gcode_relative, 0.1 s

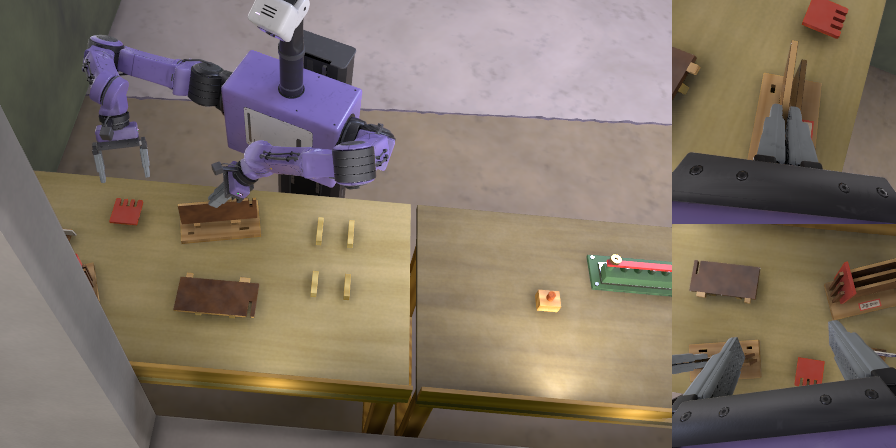R 432 -268 311, 43 29 -85, 61 -79 4, 94. L 303 -107 137, 35 -54 -77, -84 -53 -1, 7. Base. Camera 1199 557 1666, -53 -18 -83, -40 91 6

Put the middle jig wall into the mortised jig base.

T2 G91 G1 X-0.1 Y0.1 Z-1.9 A0.0 B0.0 C0.0 S0.2
